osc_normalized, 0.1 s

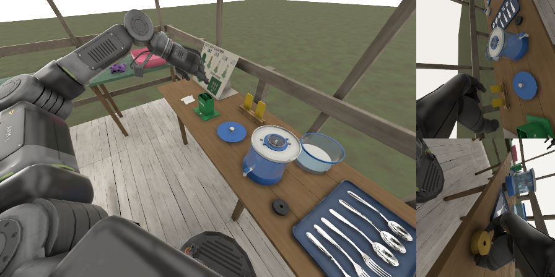R 72 -435 20, 41 -30 -86, 58 81 0, 32, tips 15 14 124, 15 78 126, 6 44 72, -10 40 64, -21 39 58. L 547 288 333, 61 -3 -79, 4 100 0, 45, tips 15 -6 125, 15 -87 126, 6 -44 74, -10 -41 65, -22 -39 60. Base. Head 24 45. Camera 93 34 576, 60 29 -74, 40 -91 -2

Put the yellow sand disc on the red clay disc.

[-0.013, 0.010, 0.061, 0.000, 0.000, 0.000, 0.65, 0.001, 0.014, 0.000, 0.003, -0.013, 0.000, 0.000, 0.000, -0.012, 0.000, 0.000, -0.012, 0.002, 0.003, -0.008, 0.000, 0.000, 0.000, 0.000, 0.000, 0.000, 0.07, 0.000, 0.000, 0.000, 0.000, 0.000, 0.000, 0.000, 0.000, 0.000, 0.000, 0.000, 0.000, 0.000, 0.000, 0.000, 0.000, 0.000, 0.000, 0.000, 0.000]
